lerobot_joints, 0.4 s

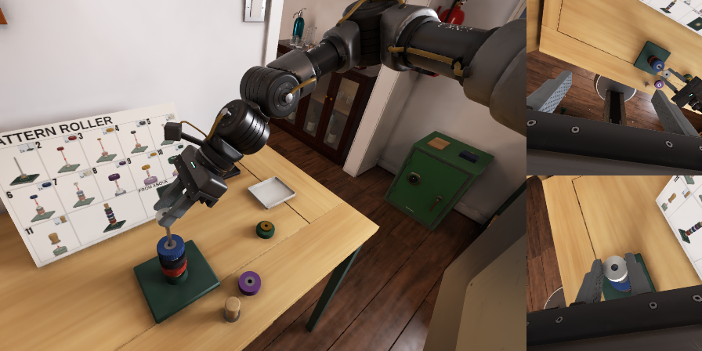R joints 91 36 -115 113 -21 -10 -93, 519 -66 225, 24 67 -71, 94 -34 0, 30. L joints 136 8 -128 76 -74 51 150, 571 157 513, 0 0 -100, 0 -100 0, 110. Torso joints 844. Camera 205 89 582, 45 -64 -62, -76 -64 11
{"right_j1.pos": 90.8, "right_j2.pos": 36.2, "right_j3.pos": -115.3, "right_j4.pos": 113.4, "right_j5.pos": -21.0, "right_j6.pos": -10.1, "right_j7.pos": -92.9, "right_grip.pos": 28, "left_j1.pos": 135.8, "left_j2.pos": 7.7, "left_j3.pos": -128.1, "left_j4.pos": 76.3, "left_j5.pos": -73.9, "left_j6.pos": 50.8, "left_j7.pos": 150.1, "left_grip.pos": 100, "t1.pos": 844.3}

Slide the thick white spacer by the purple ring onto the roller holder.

{"right_j1.pos": 89.4, "right_j2.pos": 35.9, "right_j3.pos": -115.5, "right_j4.pos": 112.4, "right_j5.pos": -20.3, "right_j6.pos": -10.3, "right_j7.pos": -94.2, "right_grip.pos": 0, "left_j1.pos": 135.8, "left_j2.pos": 7.7, "left_j3.pos": -128.1, "left_j4.pos": 76.2, "left_j5.pos": -73.9, "left_j6.pos": 50.8, "left_j7.pos": 150.1, "left_grip.pos": 100, "t1.pos": 844.3}
